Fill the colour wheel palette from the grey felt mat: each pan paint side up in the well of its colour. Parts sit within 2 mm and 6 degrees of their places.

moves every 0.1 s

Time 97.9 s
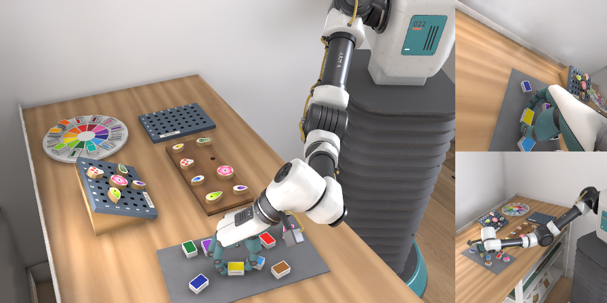C536 R506671388500600500400500498033t515523625i524570626m506571626r490540566l479539560e559637464

Rt500505499m500497499
R501493501t500509498i499496499m500496498r500500498l500501498
R501483501t501511497i499496499m500496498r500500497l501500497
R498470502500498500500t501508498
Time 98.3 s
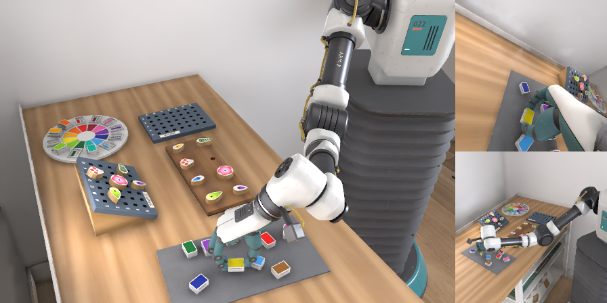C536 R506667388500600500400500497028t515526624i524569626m506569625r490540563l479539557e559636463

R494460504500493500500i500495499m500496499r500500497l501501497
R484459508500488500500r500500497l500500498
R472464513500485500500l500500498
R462472517500484500500i499496499r500500497l500500498
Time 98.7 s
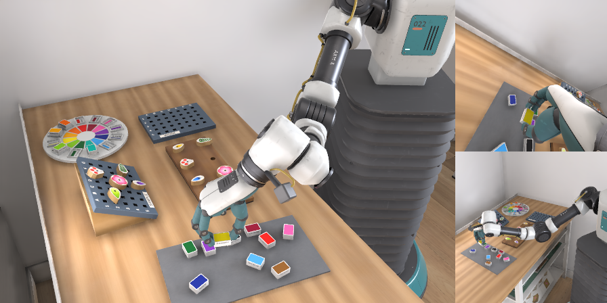C536 R499653391500600500402500483028t515525624i524568625m506569625r490540561l479539555e551635465

R457478519500484500500
R454482520500485500500
R453485521500486500500r499501499l500501499
R454489521500487500500
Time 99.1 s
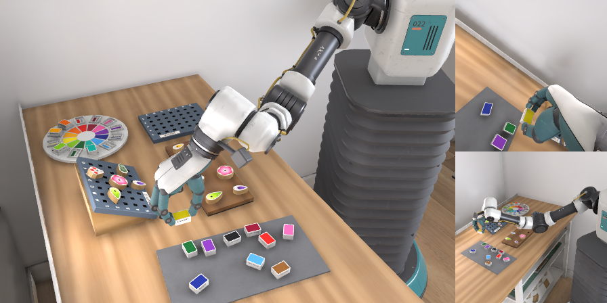C536 R477646399501600501409501459028t515525624i524569625m506569625r490541558l479540553e534632474

R453490521500488501500
R454492521499489501500r500501499l500501499
R454494521499491500500
R458495520500492500500
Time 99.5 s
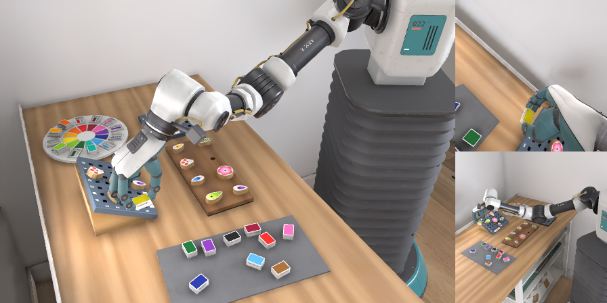C536 R459644406500600500416500447028t515525624i524569625m506569625r490541558l478541552e521625482

R464495516500494500500
R473497513499496501500
R482497509499498501500
R490498507500499501500
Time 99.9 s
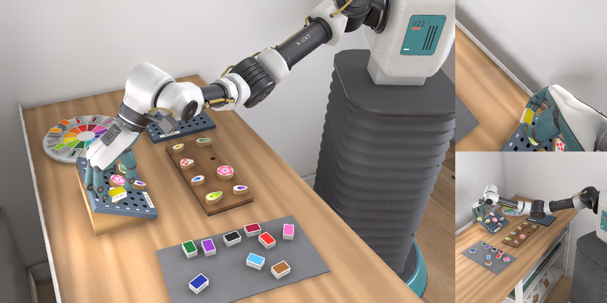C536 R446643411500600500419500441028t515525624i524569625m506569625r490542557l478542552e516619484

R497497503500499500500
hold
hold
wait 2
B500499499
